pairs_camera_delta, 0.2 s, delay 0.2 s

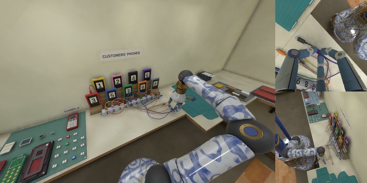R 258 127 650, -4 84 54, -74 34 -58, 10, tips 0 -20 146, 7 3 145, -11 5 144. Base. Head -26 35. Camera 516, 0 -82 -57

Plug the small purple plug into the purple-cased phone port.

position x=-1 y=-20 z=-13 rotation rx=+2.2 ry=+3.2 rz=+3.7 grip=-10 thumb thumb_x=+0 thumb_y=+13 thumb_z=-6 index index_x=-18 index_y=-9 index_z=-12 middle middle_x=+14 middle_y=-7 middle_z=-8 | base forward=+0 left=+0 turn_left=+0.0
